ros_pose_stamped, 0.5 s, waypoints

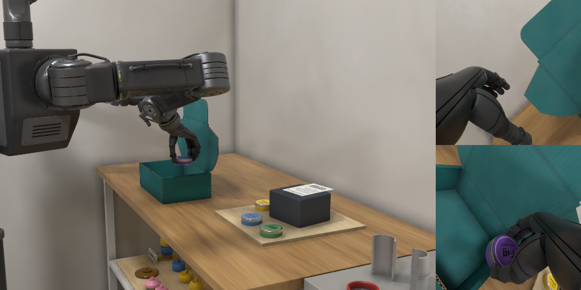R 512 -44 130, 0 0 -100, 100 -3 0, 48, tips 13 11 105, 18 71 105, 3 71 105, -11 64 102, -23 65 92. L 639 230 221, 47 -31 -83, -69 46 -56, 72, tips 13 3 105, 18 -82 105, 3 -82 105, -10 -82 102, -23 -81 89. Base. Camera -516 -1253 464, 69 70 -18, 72 -70 -1
right_pose: {position: {x: 0.5122, y: -0.0436, z: 0.1302}, orientation: {x: 0.719, y: 0.695, z: -0.003, w: 0.000}}
right_gripper: {position: 0.0478}
right_thumb: {thumb_x: 0.0128, thumb_y: 0.0106, thumb_z: 0.1045}
right_index: {index_x: 0.0179, index_y: 0.0708, index_z: 0.1055}
right_middle: {middle_x: 0.0034, middle_y: 0.0712, middle_z: 0.1052}
right_ring: {ring_x: -0.0108, ring_y: 0.0644, ring_z: 0.1021}
right_little: {little_x: -0.0231, little_y: 0.0654, little_z: 0.0915}
left_pose: {position: {x: 0.6392, y: 0.2295, z: 0.2206}, orientation: {x: -0.452, y: 0.842, z: -0.259, w: 0.137}}
left_gripper: {position: 0.0720}
left_thumb: {thumb_x: 0.0127, thumb_y: 0.0031, thumb_z: 0.1048}
left_index: {index_x: 0.0176, index_y: -0.0816, index_z: 0.1051}
left_middle: {middle_x: 0.0034, middle_y: -0.0815, middle_z: 0.1052}
left_ring: {ring_x: -0.0104, ring_y: -0.0822, ring_z: 0.1021}
left_little: {little_x: -0.0235, little_y: -0.0813, little_z: 0.0893}
base: {forward: 0.0000, left: 0.0000, turn_left: 0.000}

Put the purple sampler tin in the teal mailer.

right_pose: {position: {x: 0.5828, y: 0.1038, z: 0.1122}, orientation: {x: 0.718, y: 0.696, z: 0.002, w: 0.000}}
right_gripper: {position: 0.0333}
right_thumb: {thumb_x: 0.0153, thumb_y: 0.0485, thumb_z: 0.0924}
right_index: {index_x: 0.0170, index_y: 0.0481, index_z: 0.1015}
right_middle: {middle_x: 0.0033, middle_y: 0.0562, middle_z: 0.1020}
right_ring: {ring_x: -0.0098, ring_y: 0.0607, ring_z: 0.1016}
right_little: {little_x: -0.0230, little_y: 0.0653, little_z: 0.0915}
left_pose: {position: {x: 0.6395, y: 0.2300, z: 0.2208}, orientation: {x: -0.452, y: 0.843, z: -0.259, w: 0.137}}
left_gripper: {position: 0.0722}
left_thumb: {thumb_x: 0.0129, thumb_y: 0.0033, thumb_z: 0.1048}
left_middle: {middle_x: 0.0034, middle_y: -0.0816, middle_z: 0.1052}
left_ring: {ring_x: -0.0105, ring_y: -0.0823, ring_z: 0.1022}
left_little: {little_x: -0.0237, little_y: -0.0832, little_z: 0.0888}
base: {forward: 0.0000, left: 0.0001, turn_left: 0.000}
